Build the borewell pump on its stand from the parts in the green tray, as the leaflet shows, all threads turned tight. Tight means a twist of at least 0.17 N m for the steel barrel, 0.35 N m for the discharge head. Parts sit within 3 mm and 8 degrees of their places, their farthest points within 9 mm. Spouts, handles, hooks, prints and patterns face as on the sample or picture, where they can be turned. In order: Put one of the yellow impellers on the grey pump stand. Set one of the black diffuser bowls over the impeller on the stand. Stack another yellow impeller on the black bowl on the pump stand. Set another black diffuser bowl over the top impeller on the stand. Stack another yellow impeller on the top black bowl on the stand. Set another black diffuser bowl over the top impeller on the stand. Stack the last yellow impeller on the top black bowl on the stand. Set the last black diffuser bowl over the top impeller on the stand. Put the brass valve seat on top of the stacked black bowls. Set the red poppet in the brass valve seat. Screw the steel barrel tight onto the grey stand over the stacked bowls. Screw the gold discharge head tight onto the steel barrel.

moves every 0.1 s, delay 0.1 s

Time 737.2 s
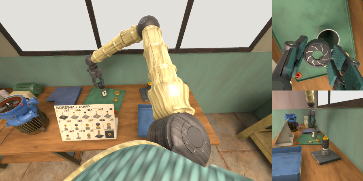C546 R418660429500600501567500574048e519542401 E445545

R551495505499501499500
R551495505
R552495505
R552494505
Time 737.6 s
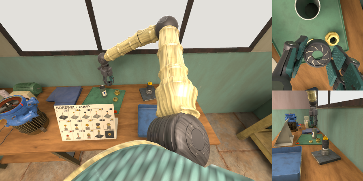C546 R441657432500600500568500573048e543543401 E445545

R552494506
R552494506500501500500
R550495506
R548496505
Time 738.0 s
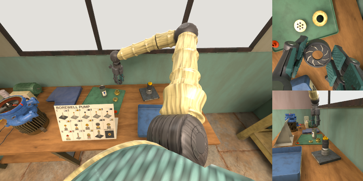C546 R464655435499600500568500573048e569550397 E445545

R542496504
R536496503
R533496503
R535496503e531560479
